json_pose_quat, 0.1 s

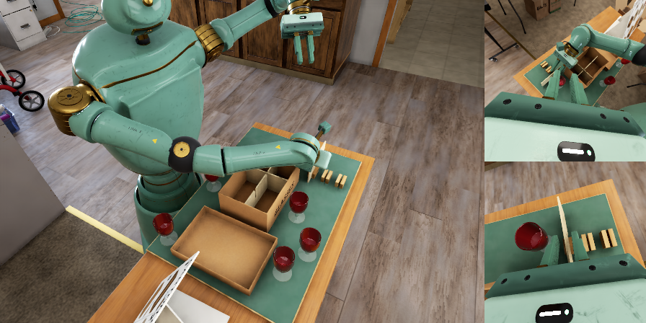R 575 196 77, -12 68 -72, 99 17 0, 25. L 466 267 345, 54 -54 -64, -71 -71 0, 20. Base. Camera 868 -468 759, -48 53 -70, 77 64 -4
{"right": {"position": [0.575, 0.196, 0.077], "rotation": [0.286, -0.598, -0.709, -0.241], "gripper": 0.025}, "left": {"position": [0.466, 0.267, 0.345], "rotation": [0.161, 0.838, -0.346, 0.390], "gripper": 0.020}, "base": [0.000, 0.000, 0.000]}

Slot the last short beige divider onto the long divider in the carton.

{"right": {"position": [0.575, 0.197, 0.077], "gripper": 0.000}}
